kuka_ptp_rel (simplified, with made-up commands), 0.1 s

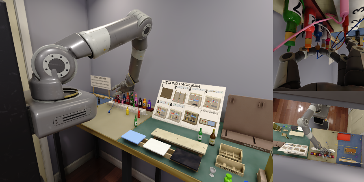R joints 14 60 38 100 -69 -20 -71, 696 350 974, 39 74 -55, -88 47 0, 8, tips 0 -19 158, 30 93 177, 0 12 161, -30 94 177. Torso joints 860. Base. Camera -106 -501 1275, 73 64 -25, 66 -75 1

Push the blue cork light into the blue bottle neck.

PTP_REL {A1 -0.09, A2 0.16, A3 -0.05, A4 -0.17, A5 -0.05, A6 0.02, A7 0.02}
GRIP(0.0)
